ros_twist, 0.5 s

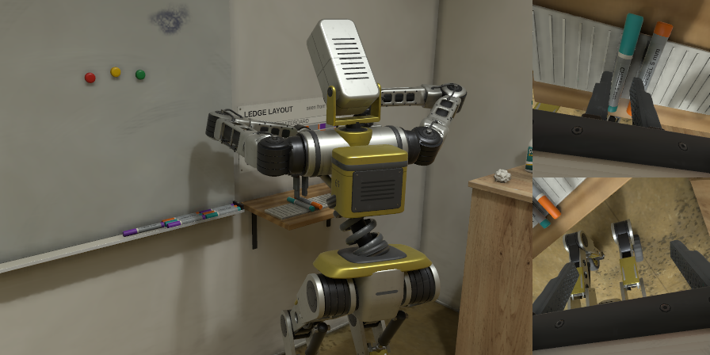R 280 -140 184, 0 0 -100, 0 -100 0, 110. L 375 41 56, 0 0 -100, 38 -92 0, 23. Base. Camera -1252 564 608, 93 -23 -28, -24 -97 -1

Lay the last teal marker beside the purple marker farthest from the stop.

right_twist: {linear: {x: 0.000, y: 0.000, z: 0.000}, angular: {x: 0.00, y: 0.00, z: 0.00}}
right_gripper: {position: 0.110}
left_twist: {linear: {x: 0.000, y: -0.001, z: -0.047}, angular: {x: 0.00, y: 0.00, z: -0.02}}
left_gripper: {position: 0.023}
cmd_vel: {linear: {x: 0.000, y: 0.000}, angular: {z: 0.000}}
